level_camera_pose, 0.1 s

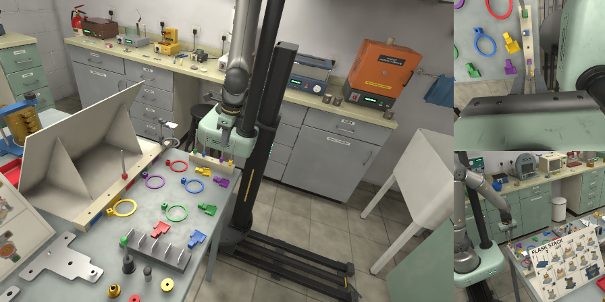R 59 464 698, -2 100 1, 32 0 95, 18. Base. Camera 591, 8 58 81, 99 -14 0
R515616425498600501532500595018 B500500500

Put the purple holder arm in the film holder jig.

R515616425498600501532500595000
